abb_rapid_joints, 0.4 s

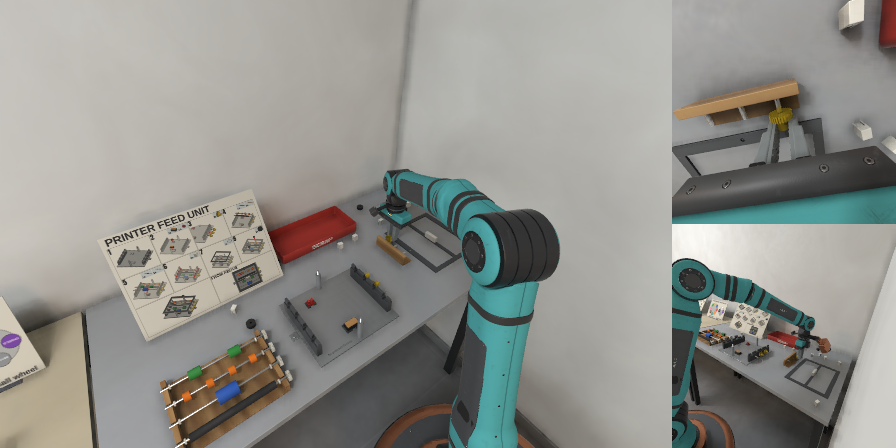R joints 42 11 102 0 67 64, 567 -456 31, 0 0 -100, 96 -27 0, 14. Camera 143 375 793, 51 -61 -61, -78 -63 -1
MoveAbsJ [41.9,11.0,102.5,-0.1,66.5,63.7], vmax, fine, tool0;
g_MoveTo 13.8;

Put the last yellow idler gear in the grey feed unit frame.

MoveAbsJ [41.7,7.0,103.8,-0.2,69.0,64.1], vmax, fine, tool0;
g_MoveTo 0.0;
